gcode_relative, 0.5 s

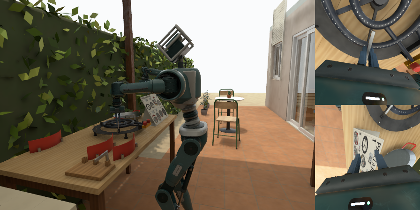R 439 -367 306, -1 1 -100, 93 37 0, 41. L 524 13 117, -1 0 -100, -86 -51 1, 7. Base. Camera -239 1263 471, 32 -93 -16, -95 -32 -3

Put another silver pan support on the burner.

T2 G91 G1 X0.0 Y0.0 Z0.0 A0.0 B0.0 C0.0 S25.5
